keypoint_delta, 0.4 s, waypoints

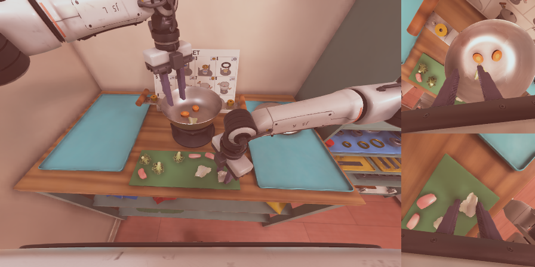R 84 472 199, 0 100 0, 47 0 -88, 37. L -87 289 406, 0 100 1, 74 0 67, 42. Base. Head 0 50. Camera 493, 0 77 64, 100 0 0

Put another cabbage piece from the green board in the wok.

R500480500517500467483500533 L440490401500500498500500498 B500500500
